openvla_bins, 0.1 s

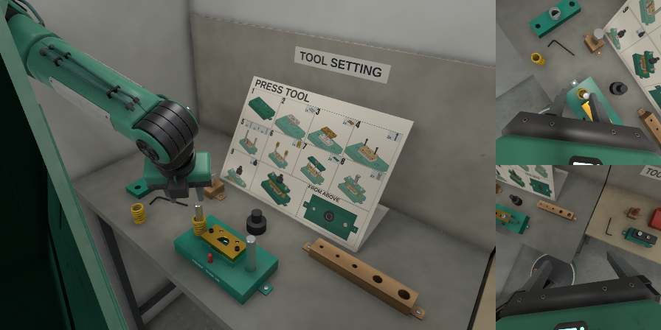R 285 143 244, 6 51 85, 99 8 -12, 110. L -122 61 643, -2 52 85, 100 -6 6, 44. Base. Camera 555, 0 -83 -56

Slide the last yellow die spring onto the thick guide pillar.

128 128 128 128 128 128 255 118 128 126 127 140 136 104 128 128 128
